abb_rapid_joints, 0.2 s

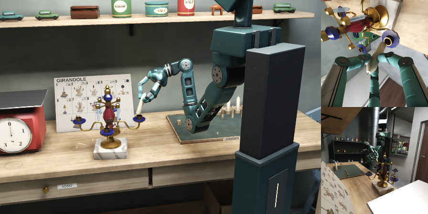R joints 11 31 133 64 -97 -164, 456 131 263, 7 69 -73, -77 -43 -48, 17, tips 0 -16 152, 15 8 152, -15 9 152. Torso joints 656. Base. Camera -774 999 761, 74 -58 -34, -62 -78 -1
MoveAbsJ [10.6,30.8,133.0,63.6,-97.5,-164.2], vmax, fine, tool0;
g_MoveTo 17.3;
Set_thumb [0.0,-16.4,152.0];
Set_index [14.7,8.5,151.8];
Set_middle [-15.2,8.8,152.0];
Set_torso [655.5];
Set_base [0.0,0.0,0.0];

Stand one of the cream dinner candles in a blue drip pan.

MoveAbsJ [9.7,31.7,133.5,61.8,-99.0,-164.6], vmax, fine, tool0;
g_MoveTo 1.9;
Set_thumb [0.0,-7.3,147.9];
Set_index [8.2,3.7,148.4];
Set_middle [-6.0,-0.4,146.7];
